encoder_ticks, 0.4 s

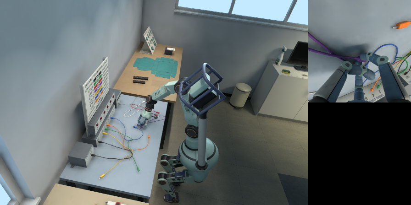R joints 23 7 123 44 45 -117, 388 -58 12, 19 36 -91, 44 80 41, 18, tips 0 27 108, 11 3 144, -12 4 144. Torso joints 104. Base. Camera 212 1174 1236, 6 -79 -61, -98 -16 10
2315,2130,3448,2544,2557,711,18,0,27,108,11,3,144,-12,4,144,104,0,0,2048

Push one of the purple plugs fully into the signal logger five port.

2315,2130,3448,2543,2557,711,3,0,27,105,0,2,139,-2,3,141,104,0,0,2048
